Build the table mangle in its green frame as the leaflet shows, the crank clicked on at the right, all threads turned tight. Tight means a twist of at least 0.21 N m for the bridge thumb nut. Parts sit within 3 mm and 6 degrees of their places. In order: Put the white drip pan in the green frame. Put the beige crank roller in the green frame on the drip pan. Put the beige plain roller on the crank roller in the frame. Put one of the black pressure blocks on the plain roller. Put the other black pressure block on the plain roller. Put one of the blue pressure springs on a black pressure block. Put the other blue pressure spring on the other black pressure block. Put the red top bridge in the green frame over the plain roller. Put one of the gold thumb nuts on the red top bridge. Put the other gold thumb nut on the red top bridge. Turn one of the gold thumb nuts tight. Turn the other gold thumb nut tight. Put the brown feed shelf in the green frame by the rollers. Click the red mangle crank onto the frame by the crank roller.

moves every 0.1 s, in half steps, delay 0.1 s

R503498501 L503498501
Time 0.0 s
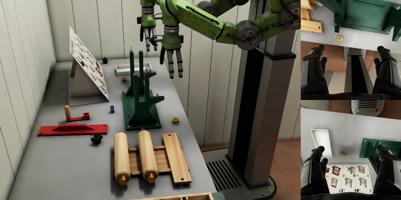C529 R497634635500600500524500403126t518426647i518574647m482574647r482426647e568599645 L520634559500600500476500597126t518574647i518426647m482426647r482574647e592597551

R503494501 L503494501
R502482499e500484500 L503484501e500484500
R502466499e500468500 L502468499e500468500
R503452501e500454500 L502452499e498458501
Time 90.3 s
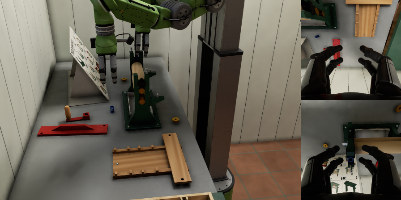C529 R488628602490599498512499401054t519465647i518535647m482530647r482470646e526594668 L465615498500600500509500400042t519529646i518471646m482471646r482529647e522575544

R451436451502498496500 L519502413
R427478426502496496500e452462412 L511502437e493500478
R419516417501494497500e445480414 L504500466e493492483
R422544422499494498500e445502421
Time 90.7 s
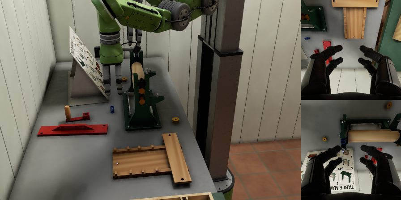C529 R479616593492600500513501401048t519468647i518532647m482532647r482468646e519583654 L470616480500600500509500400042t519529646i518471646m482471646r482528647e520574535

R438576438498494497500e456528440 Le500500500
R453598454496496498500
R463608462497496499500
R466612463497494499500
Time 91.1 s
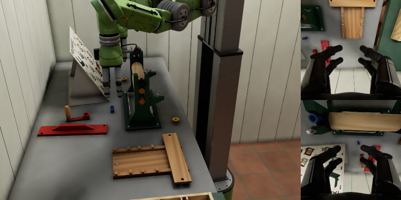C529 R465631578496600501517502401048t519468647i518532647m482532647r482468646e509586640 L470616478500600499509499400042t519529646i518471646m482471646r482529647e520573535

R467616464496494498500
R465616465496496498500 L503500501
R465614465496496498500
R468610466496496498500
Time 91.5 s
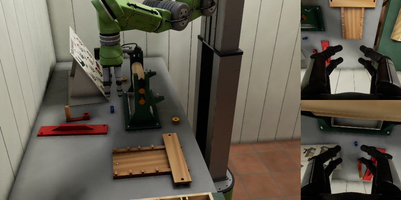C529 R456658570499600502521502402048t519468647i518532647m482532647r482468646e501594630 L470616478500600499509499400042t519529646i518471646m482471646r482528647e520573535

R474590472
R482566481496498501500
R492534491
R499512498
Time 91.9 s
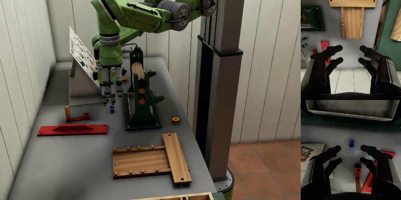C529 R451675564501600501523501403048t519468647i518532647m482532647r482468646e495594623 L470616478500600499509499400042t519529646i518471646m482471646r482528647e520573535

hold
R503500501
hold
hold
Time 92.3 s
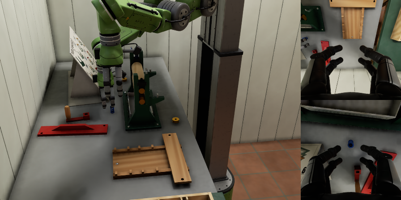C529 R451676564501600500523500403048t519468647i518532647m482532647r482468646e495594624 L470616478500600499509499400042t519529646i518471646m482471646r482529647e520573535

L501498504
hold
hold
hold
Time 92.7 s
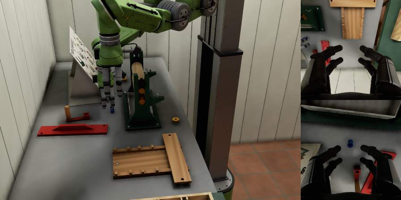C529 R451676564500600500523500403048t519468647i518532647m482532647r482468646e495594624 L470616478500600499509499400042t519529646i518471646m482471646r482529647e520573535

R502522503t500506500i500495500m500495500r500505500
R503544505
R501546504t500506500i500495500m500495500
R499534503
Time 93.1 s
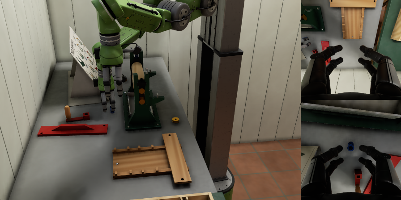C529 R451682564501600500523500403039t519473647i518528647m482528647r482472646e495594623 L470616478500600499509499400042t519529646i518471646m482471646r482529647e520573535

R501518502t500506498i500492498m500492498r500507498
R502506503t500501500i500498500m500498500r500501500
Rt500499500r500501500
R502498503r500499501
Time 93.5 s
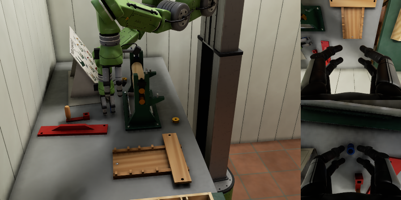C529 R451686564501600500523500403030t519477646i518523646m482523646r482476646e494594622 L470616478500600499509499400042t519529646i518471646m482471646r482528647e520573535

hold
hold
Rt500506500i500494500m500494500r500505500
Rt500511500i500490500m500490500r500510500
Rt500502499i500496499m500496499r500503499
